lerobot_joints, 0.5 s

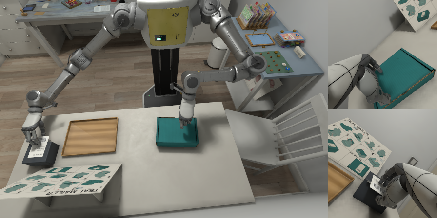R joints 8 55 8 47 -50 35 95, 620 -745 79, 58 0 -82, 82 -1 58, 35, tips 14 25 134, 25 76 135, 7 76 135, -11 44 71. L joints 63 40 -72 121 37 -85 82, 595 33 128, -5 2 -100, -98 18 5, 45, tips 12 -8 134, 16 -92 135, 7 -47 80, -11 -43 71. Torso joints 729. Base. Camera 963 -89 873, -51 3 -86, 8 100 -1
{"right_j1.pos": 8.3, "right_j2.pos": 55.1, "right_j3.pos": 7.7, "right_j4.pos": 47.5, "right_j5.pos": -50.4, "right_j6.pos": 34.9, "right_j7.pos": 94.8, "right_grip.pos": 33, "right_thumb_x.pos": 14.5, "right_thumb_y.pos": 25.4, "right_thumb_z.pos": 133.9, "right_index_x.pos": 25.5, "right_index_y.pos": 76.1, "right_index_z.pos": 135.4, "right_middle_x.pos": 6.9, "right_middle_y.pos": 76.5, "right_middle_z.pos": 135.3, "right_ring_x.pos": -10.7, "right_ring_y.pos": 43.5, "right_ring_z.pos": 71.1, "left_j1.pos": 62.6, "left_j2.pos": 40.2, "left_j3.pos": -72.3, "left_j4.pos": 120.5, "left_j5.pos": 36.6, "left_j6.pos": -85.0, "left_j7.pos": 81.6, "left_grip.pos": 44, "left_thumb_x.pos": 11.6, "left_thumb_y.pos": -8.1, "left_thumb_z.pos": 133.7, "left_index_x.pos": 16.1, "left_index_y.pos": -92.4, "left_index_z.pos": 135.5, "left_middle_x.pos": 6.7, "left_middle_y.pos": -46.7, "left_middle_z.pos": 79.8, "left_ring_x.pos": -10.9, "left_ring_y.pos": -43.1, "left_ring_z.pos": 70.9, "t1.pos": 728.6, "forward.pos": 0.0, "left.pos": 0.0, "turn_left.pos": 0.0}

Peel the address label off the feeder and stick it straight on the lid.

{"right_j1.pos": 9.0, "right_j2.pos": 56.5, "right_j3.pos": 6.6, "right_j4.pos": 48.0, "right_j5.pos": -50.8, "right_j6.pos": 34.1, "right_j7.pos": 96.8, "right_grip.pos": 19, "right_thumb_x.pos": 15.3, "right_thumb_y.pos": 31.1, "right_thumb_z.pos": 133.9, "right_index_x.pos": 25.5, "right_index_y.pos": 66.5, "right_index_z.pos": 135.4, "right_middle_x.pos": 6.9, "right_middle_y.pos": 66.8, "right_middle_z.pos": 135.3, "right_ring_x.pos": -10.7, "right_ring_y.pos": 43.8, "right_ring_z.pos": 70.6, "left_j1.pos": 61.1, "left_j2.pos": 49.5, "left_j3.pos": -71.3, "left_j4.pos": 119.6, "left_j5.pos": 40.7, "left_j6.pos": -62.2, "left_j7.pos": 60.3, "left_grip.pos": 18, "left_thumb_x.pos": 14.3, "left_thumb_y.pos": -25.7, "left_thumb_z.pos": 133.8, "left_index_x.pos": 16.3, "left_index_y.pos": -71.7, "left_index_z.pos": 135.4, "left_middle_x.pos": 6.7, "left_middle_y.pos": -46.7, "left_middle_z.pos": 80.0, "left_ring_x.pos": -11.0, "left_ring_y.pos": -43.1, "left_ring_z.pos": 71.0, "t1.pos": 729.0, "forward.pos": -0.1, "left.pos": 0.1, "turn_left.pos": 0.0}
